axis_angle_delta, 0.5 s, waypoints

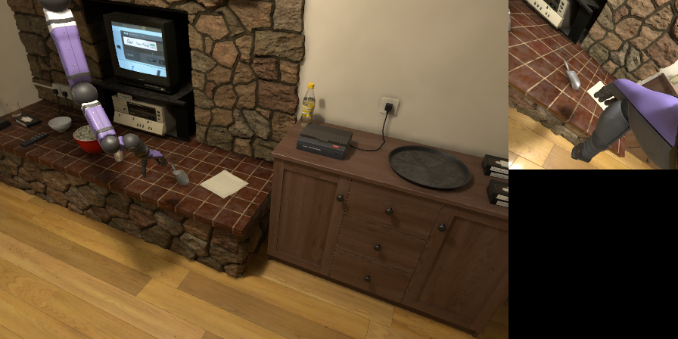R 57 -298 288, 0 0 -100, 100 0 0, 93, tips 15 -10 122, 21 103 119, 4 105 123, -13 105 119, -28 101 98. Base. Camera -992 -1305 1241, 75 34 -56, 43 -90 3

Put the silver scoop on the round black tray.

position: 0.0 0.0 -1.2
